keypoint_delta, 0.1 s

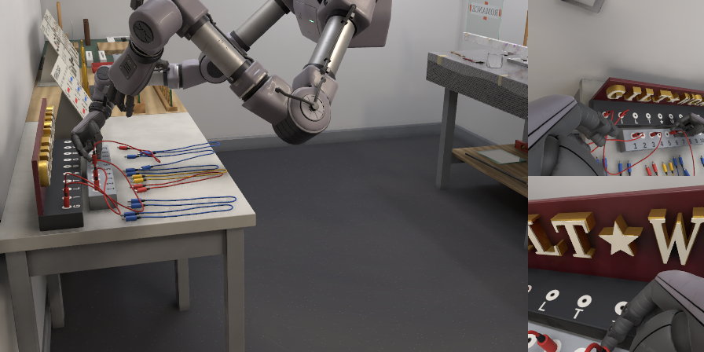R -470 572 1755, 38 72 -57, -92 23 -32, 0, tips 12 35 124, 21 57 126, 5 44 67, -12 41 60, -27 39 54. L -255 280 1373, 17 46 87, 83 -55 13, 96, tips 15 12 123, 26 -105 124, 5 -106 125, -16 -106 122, -40 -102 103. Base. Camera 648, 0 34 94, 100 0 0

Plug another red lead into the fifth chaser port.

R499501497497503503506502506t502508498i500493498m500500499r500500500l500500501 L500500500m500500500
